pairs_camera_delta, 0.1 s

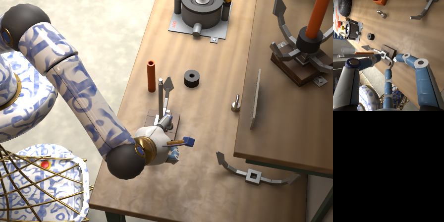R -3 65 1152, 29 -12 95, -32 92 21, 40, tips 0 -28 146, 24 14 147, -24 14 146. Base. Camera 1127, 0 -58 -81

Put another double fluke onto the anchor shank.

position x=+23 y=-3 z=-5 rotation rx=-4.5 ry=+4.8 rz=+11.9 grip=-1 thumb thumb_x=+0 thumb_y=+0 thumb_z=+0 index index_x=+0 index_y=+0 index_z=+0 middle middle_x=+0 middle_y=+0 middle_z=+0 | base forward=+0 left=+0 turn_left=+0.0
